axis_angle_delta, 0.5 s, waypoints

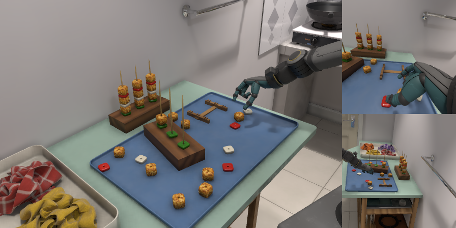R 510 12 89, 8 59 -80, 99 -14 0, 32, tips 13 9 104, 13 70 105, 5 36 63. Base. Camera -141 634 578, 75 -42 -51, -51 -86 -5

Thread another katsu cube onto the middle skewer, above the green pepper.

position: 1.5 -4.9 -3.7; rotation: 0.79 -0.15 -0.60 10.7; gripper: 3.2; thumb: 0.0 0.0 0.0; index: 0.0 0.0 0.0; middle: 0.0 0.0 0.0
base: 0.0 0.0 0.0
